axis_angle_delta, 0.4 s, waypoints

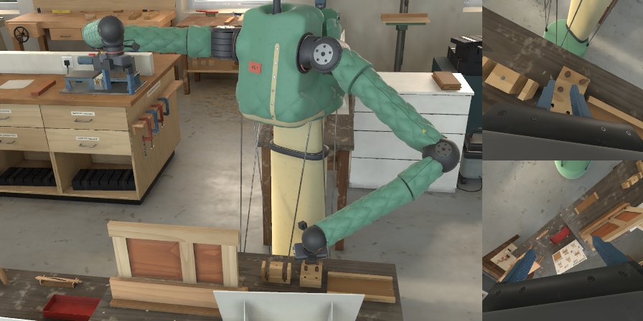R 640 -296 676, 0 0 -100, 0 100 0, 110. L 461 363 80, -43 -37 -82, -64 77 0, 30. Base. Camera 1814 1067 1231, -73 -53 -44, -57 82 -4

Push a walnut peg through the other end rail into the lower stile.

right position: 0.0 0.0 0.0
left position: 0.1 0.0 -3.2; rotation: 0.10 0.99 -0.05 0.6; gripper: 2.5
